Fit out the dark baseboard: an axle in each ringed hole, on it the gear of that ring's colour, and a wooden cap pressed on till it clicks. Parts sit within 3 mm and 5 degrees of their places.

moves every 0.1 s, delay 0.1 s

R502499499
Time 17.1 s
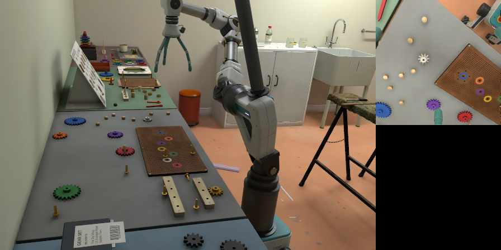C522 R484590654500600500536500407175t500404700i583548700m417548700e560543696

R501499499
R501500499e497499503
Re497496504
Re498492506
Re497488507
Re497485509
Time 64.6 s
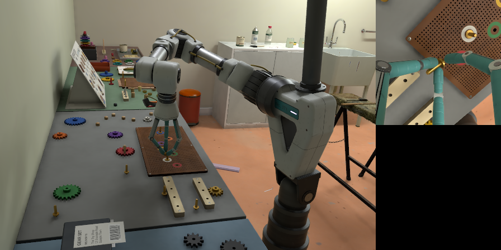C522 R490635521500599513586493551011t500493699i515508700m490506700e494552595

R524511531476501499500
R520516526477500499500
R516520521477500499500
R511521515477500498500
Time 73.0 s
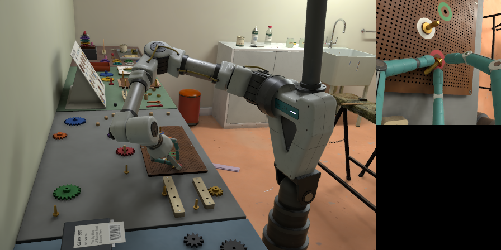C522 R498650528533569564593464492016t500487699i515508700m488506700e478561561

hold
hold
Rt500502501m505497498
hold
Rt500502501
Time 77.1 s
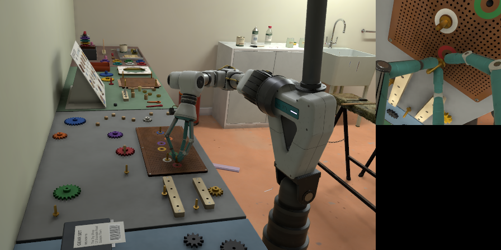C522 R500646531485589457595524518011t500493699i515508700m490506700e555595637

hold
hold
R501501500501500501500
R501504500502500502500
R501506500503501502500
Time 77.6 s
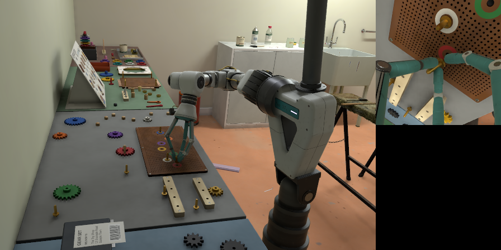C522 R500647531485589457595525518011t500493699i515508700m490506700e556595637

R502507499
R502506499
R502505499
R501502500502500500500
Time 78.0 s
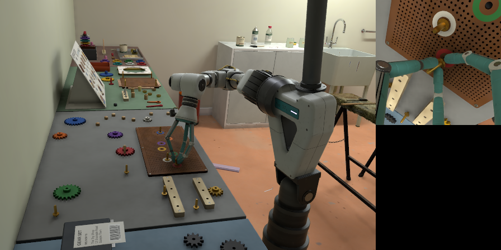C522 R500649531483590459595526518011t500493699i515508700m490506700e555594637

R501500501504500499500
R501498500509500497500
R501498499513500495500
R500497497516500494500
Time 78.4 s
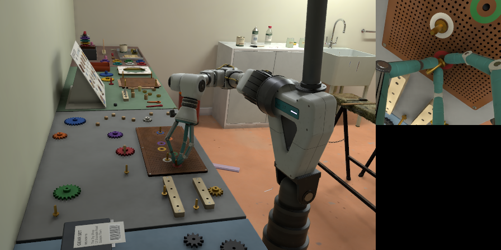C522 R500650532485592465595523519011t500493699i515508700m490505700e547590636

R500497497516500494500
R500497498511500496500
R501498499506500498500
hold
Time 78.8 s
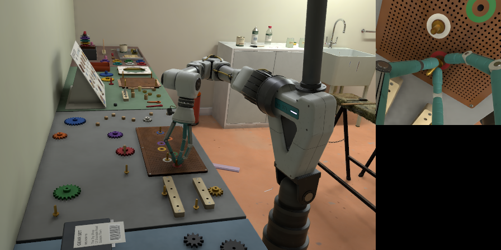C522 R500650532492598480597513522011t500494698i515508700m489505700e531580631

Rt500502500m506499498
Rm507501498
Rm506500498
Rt500502500m505498498
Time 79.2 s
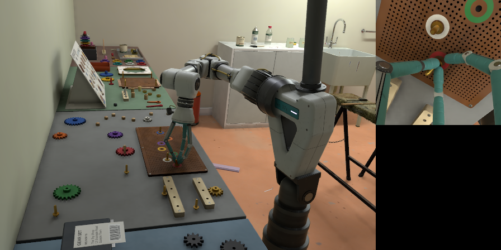C522 R500649533492598481597512522007t500496698i515508700m494506699e531580631

Rm503496499
R501500498m502496499
Rt500501500
Rm501495499
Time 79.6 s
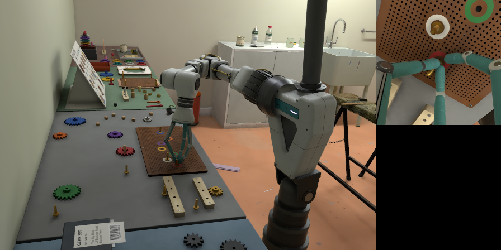C522 R500649533492598481597512522006t500496699i515508700m496506698e531580631

hold
R501499499
Rt500502499
Rt500503499
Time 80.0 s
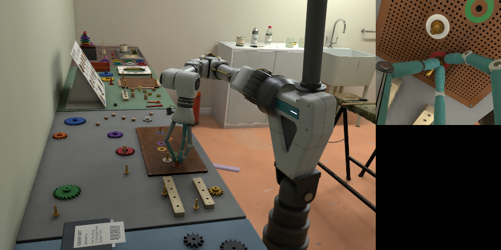C522 R500649533492598481597512522007t500496699i515508700m495505698e531580631

hold
hold
hold
hold
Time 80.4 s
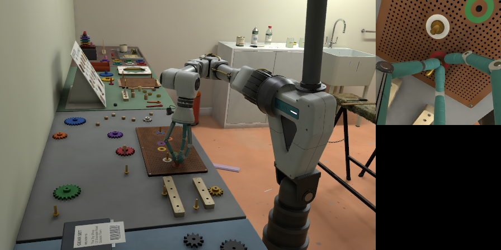C522 R500649533492598481597512522006t500496699i515508700m495506699e531580631

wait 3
R501498499t500500499m502496499
R501492498503500499500t500500499m501498500
R501484498505500498500t500500501m500501500
R500472497508500497500t500494501i502502500m496502500
R500464497509500497500t500488501i507504500m490504501
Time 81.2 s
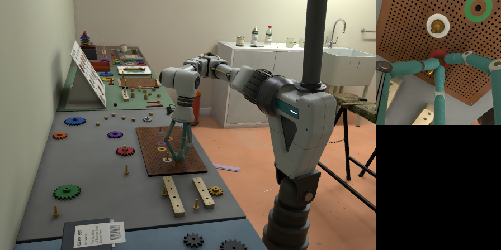C522 R500647532494598484597510523007t500495699i515508700m495506699e526577629

R500460497509500497500t500483500i511507500m486506501
R501462497509500497500t500483500i514508500m485507500
R501469498509500497500i508505500
R501477498508500497500i502501500
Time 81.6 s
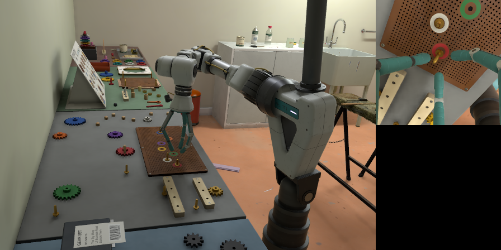C522 R500636532497600493597505523039t500477699i526516700m481512699e519570624

R501486498i498499499m498501500
R501493499503500499500t500499500i497498499
Ri496498500
hold
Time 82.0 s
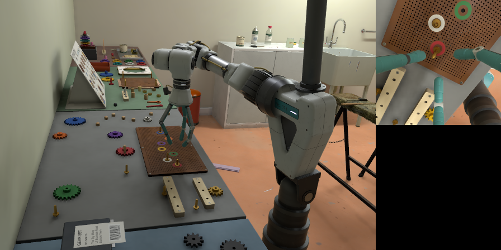C522 R500630533500600500597500524047t500471699i527516699m476515699e513565619

hold
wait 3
R501500500
hold
hold
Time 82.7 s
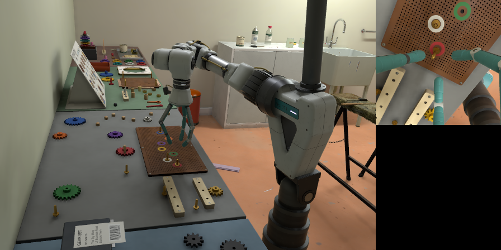C522 R500630533500600500597500524045t500471699i525515699m476515699e513565619

hold
R502500492505500500500t500503500i498498500m501499500e488488488
R502502486510500501500t500508500i493495500m506496500e474476471
R502509479515500501500t500511500i490494500m509494500e460468452
R502518477518500501500t500503499i496498499m504498499e455472442
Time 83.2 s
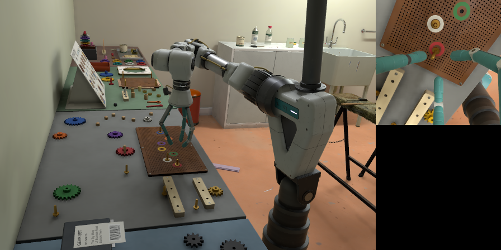C522 R500631531500600507597499524034t500477699i520511700m479512699e506558611

R503525481519500501500t500506498i492496497m508496498e457478438
R502527486518500501500t500502500i498499500m502499500
R502523492517500501500t500502500i497498500m502499500
R502517495515500501500t500503499i495497499m504497499
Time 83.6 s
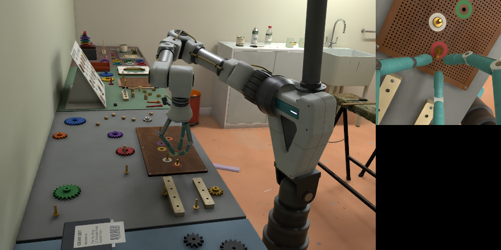C522 R500638526500597526597494523019t500483698i513508698m486508698e494552594

R502510498510500501500t500499501i501500501m499500501
R501504499505500501500t500502500i497498499m503498499
Rt500498502i504502502m498501502
Rt500500501i503502501
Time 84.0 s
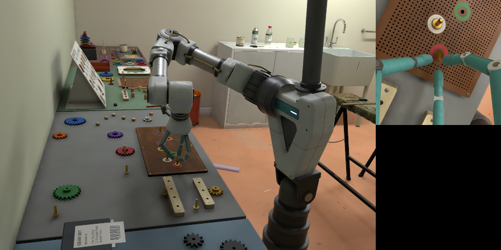C522 R500642526499592539597492522016t500484699i511506698m488507698e487551582

hold
hold
R502505502
R502511506
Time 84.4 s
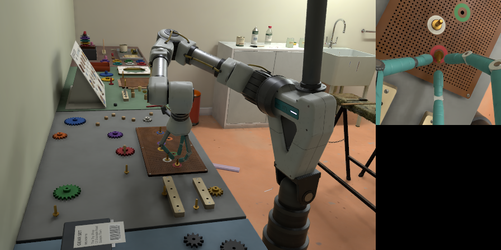C522 R500643526499592539597492522021t500483700i515508699m486508700e487551582

R502518509
R501520509
R501515506
hold
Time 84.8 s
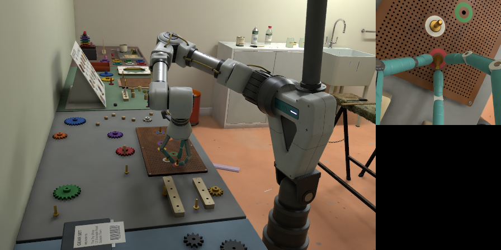C522 R500649529499592539597492522021t500483700i515508699m486508700e487555584

hold
hold
Rt500504500i498499500m503498500
Rt500506500i496498500m505497500
Rt500506500i496498500m505497500
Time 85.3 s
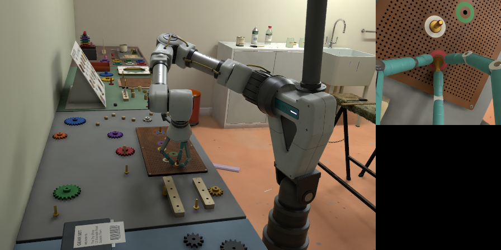C522 R500650530499592539597492522017t500486700i514508699m487507700e487555584

Rt500506500i496498500m505497500
Rt500506500i496498500m505497500
Rt500502499i496497500m501499499
Rt500500499i496497500
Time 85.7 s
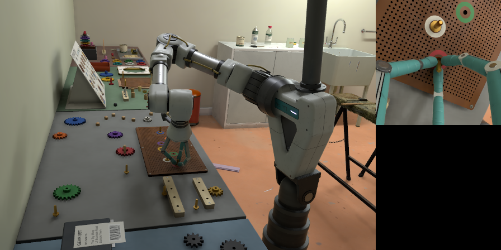C522 R500650530499592539597492522006t500492700i509505700m492505701e487555584

Rt500503499i499499499m504498498
Rt500508498i494497497m510495497
Rm509495497
hold
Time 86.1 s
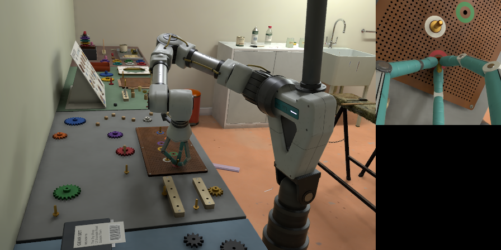C522 R500650530499592539597492522004t500493700i508504699m492505700e487555584

Rm508494497
R501499500499500500500
R501498502493500500500
R501496505486500499500i493496498
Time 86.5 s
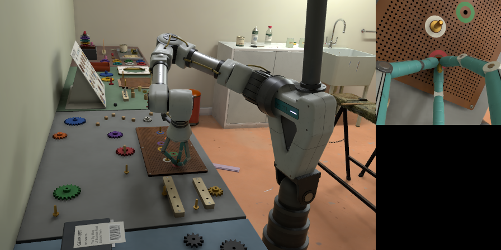C522 R500650530499592538597492522004t500494700i508505699m492505700e487555585

R501496508480500499500i493496497
R501496509478500499500m509494496
R501497509477500499500m510494496
R501498508478500499500t500507497
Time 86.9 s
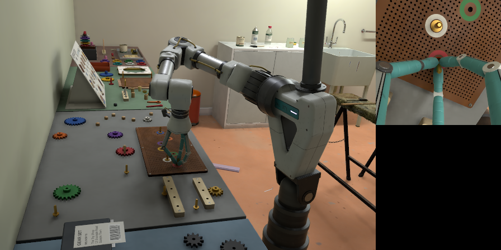C522 R500649531500599517597496523003t500493700i507504699m492504700e497560602

R501502506485500499500t500508497i493496497m511494496
R502506503492500500500
R502510500
R502513499500500500500
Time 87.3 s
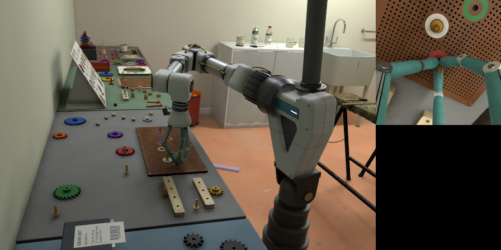C522 R500650532500600500597500524003t500494699i507505699m492505700e512569619

R502513500
R502513500
R501513500
R501514500
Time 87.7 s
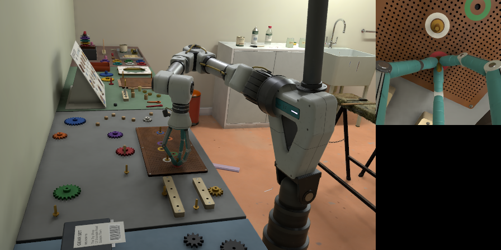C522 R500651531499600499597501524003t500493699i508504698m494504698e512570619

hold
hold
R502509501t500506499i493497499m506496499
R502504501t500502500i498499500m502498500e502500502
R502500501t500499500i501500500m499500500e502498503
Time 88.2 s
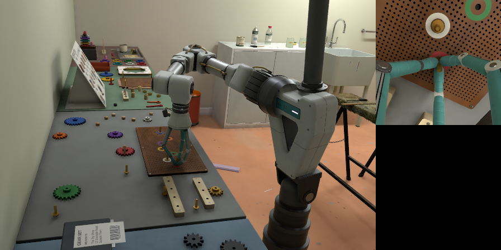C522 R500651531499600500597501524003t500493699i509504698m494504698e512570619

R502496501t500498500i501501500m499501500
R502491500t500498500i502501500m499501500
R502484500t500498500i502502500m499501500
R502475499t500493500i505503500m496503500
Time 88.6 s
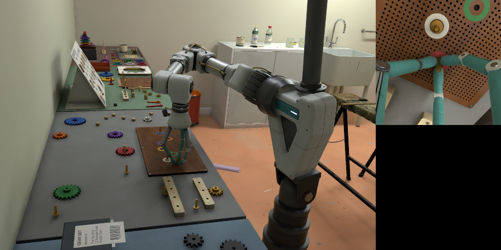C522 R500650532500600500597500524007t500491699i510505698m492505698e512569619

R502469497t500492500i506504501m493504501
R503466491i504503501m494503501
R506466481i501501501
R511471465t500499500e475472471
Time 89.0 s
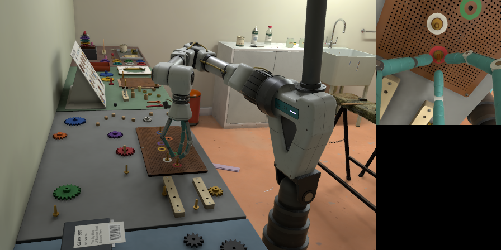C522 R500640531500600500597500524023t500482699i516509699m485509699e510565617

R515478450e465464455
R519487440e460462442
R520494437e461467434
R521497436e465472431
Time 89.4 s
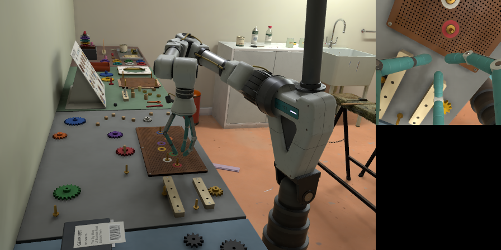C522 R504633514500600501597500524023t500482699i516509699m485509699e497552598

R520499436e470477429
R521500436e475481428
R520500436e481483428
R520502436
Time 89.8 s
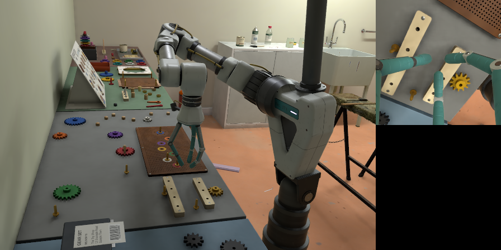C522 R509633495500600501597500524023t500482699i516509699m485509699e488545579

R520505439i500501500
R517511446
R515516456
R510518471
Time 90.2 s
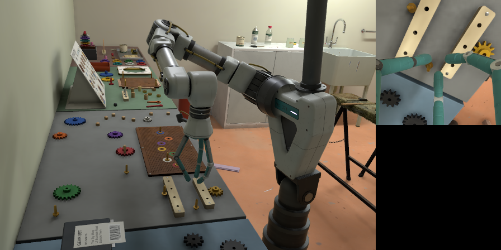C522 R515635474500600501597500524023t500482699i515509699m485509699e483541553

R506517484
R502512494
R501506499
hold
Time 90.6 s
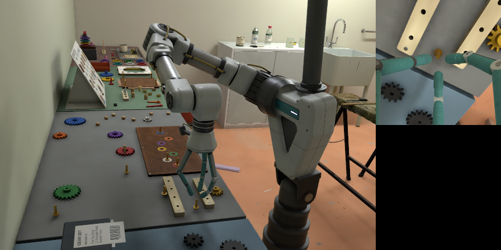C522 R517641467500600501597500524023t500482699i515509699m485509699e481543544

hold
R501505500
R501512501
R501520501e497507498
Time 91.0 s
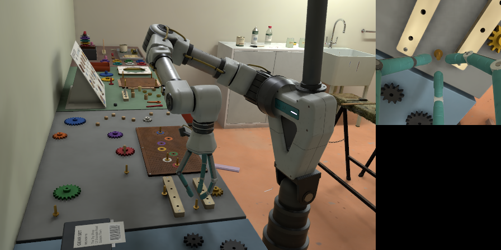C522 R517642467500600500597500524023t500482699i515509699m485509699e481545544

R501523501e497509496
R501520500
R502516500
R501509500
